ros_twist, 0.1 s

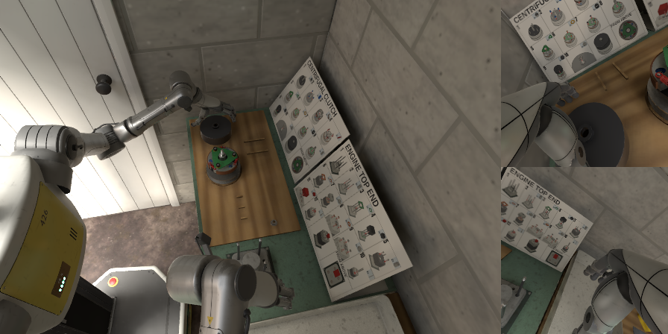R 553 -97 311, 0 0 -100, 100 0 0, 104, tips 9 -10 133, 25 112 135, 7 113 135, -11 113 131. L 443 635 73, -3 -9 -100, -97 -23 5, 104, tips 6 32 119, 25 -134 119, 6 -135 120, -11 -135 116. Base. Camera 511 -262 1041, 6 57 -82, 100 -7 2

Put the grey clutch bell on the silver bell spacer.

right_twist: {linear: {x: 0.000, y: 0.000, z: 0.000}, angular: {x: 0.00, y: 0.00, z: 0.00}}
right_gripper: {position: 0.104}
right_thumb: {thumb_x: 0.000, thumb_y: 0.000, thumb_z: 0.000}
right_index: {index_x: 0.000, index_y: 0.000, index_z: 0.000}
right_middle: {middle_x: 0.000, middle_y: 0.000, middle_z: 0.000}
right_ring: {ring_x: 0.000, ring_y: 0.000, ring_z: 0.000}
left_twist: {linear: {x: 0.008, y: 0.000, z: -0.088}, angular: {x: 0.03, y: 0.00, z: 0.00}}
left_gripper: {position: 0.104}
left_thumb: {thumb_x: 0.000, thumb_y: 0.000, thumb_z: 0.000}
left_index: {index_x: 0.000, index_y: 0.000, index_z: 0.000}
left_middle: {middle_x: 0.000, middle_y: 0.000, middle_z: 0.000}
left_ring: {ring_x: 0.000, ring_y: 0.000, ring_z: 0.000}
cmd_vel: {linear: {x: 0.000, y: 0.000}, angular: {z: 0.00}}
